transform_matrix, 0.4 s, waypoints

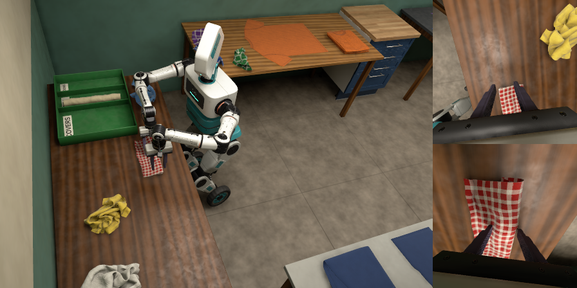R 462 93 25, 9 33 -94, -96 27 1, 71. L 522 292 153, 1 0 -100, 97 -26 0, 50. Base. Camera 1013 1286 1606, -44 -51 -74, -84 54 12
right matrix: -0.259 -0.962 0.088 0.462 -0.904 0.273 0.330 0.093 -0.341 0.006 -0.940 0.025; gripper: 0.071
left matrix: 0.255 0.967 0.005 0.522 0.967 -0.255 0.001 0.292 0.002 0.005 -1.000 0.153; gripper: 0.050
base: 0.000 0.000 0.000

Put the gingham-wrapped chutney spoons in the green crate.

right matrix: -0.259 -0.962 0.089 0.463 -0.903 0.274 0.330 0.095 -0.342 0.005 -0.940 0.018; gripper: 0.060
